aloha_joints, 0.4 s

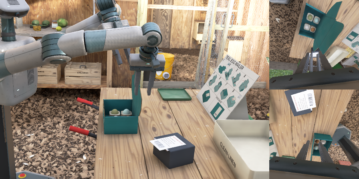R joints 114 11 -115 34 -40 100 -90, 755 -128 1073, -14 31 -94, -92 -39 1, 40. L joints 118 14 -82 86 -85 86 38, 653 -57 1172, 43 -23 -87, 59 80 9, 41. Torso joints 580. Base. Camera 1038 -1306 1510, -24 91 -33, 96 27 5
[2.062, 0.242, -1.433, 1.509, -1.485, 1.498, 0.667, 0.32, 1.985, 0.190, -2.012, 0.586, -0.707, 1.742, -1.571, 0.31, 0.580, 0.000, 0.000, 0.000]

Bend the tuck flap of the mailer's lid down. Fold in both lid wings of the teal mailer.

[1.989, 0.248, -1.364, 1.243, -1.401, 1.512, 0.071, 0.27, 1.984, 0.190, -2.012, 0.585, -0.707, 1.741, -1.571, 0.31, 0.580, 0.000, 0.000, 0.000]
